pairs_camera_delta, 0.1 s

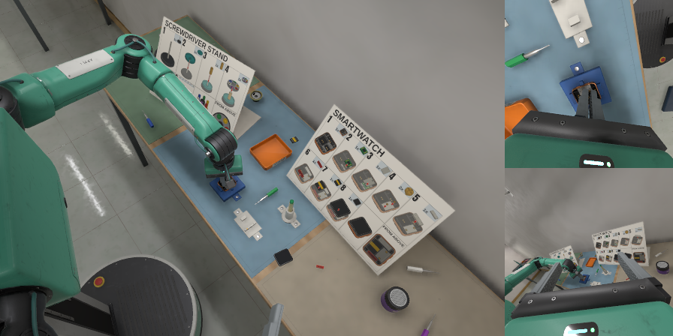R 86 232 488, 26 -70 67, 87 47 15, 110. L -86 46 1117, 0 53 85, -99 9 -6, 4. Base. Camera 1021, 1 -52 -85

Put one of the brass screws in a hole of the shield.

R: position x=+0 y=+0 z=+0 rotation rx=+0.0 ry=+0.1 rz=+0.0 | L: position x=+0 y=+3 z=+3 grip=+2 | base forward=+0 left=+0 turn_left=+0.0
